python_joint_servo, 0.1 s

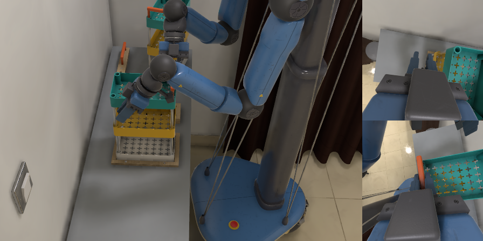R joints -33 3 129 29 -102 -33, 369 98 342, 10 63 -77, 99 -17 -1, 16. L joints 2 5 125 7 -96 -9, 541 209 313, 55 -9 -83, -17 -99 0, 22. Torso joints 781. Base. Camera 532 1216 1264, -12 -71 -70, -99 14 3
right.servo_j([-0.578, 0.061, 2.259, 0.505, -1.781, -0.579])
right.gripper.move(0.016)
left.servo_j([0.040, 0.082, 2.174, 0.115, -1.668, -0.163])
left.gripper.move(0.022)
torso.move(0.781)
base.move(0.000, 0.000, 0.000)

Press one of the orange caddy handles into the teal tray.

right.servo_j([-0.575, 0.059, 2.259, 0.510, -1.781, -0.579])
right.gripper.move(0.000)
left.servo_j([0.040, 0.081, 2.175, 0.114, -1.668, -0.163])
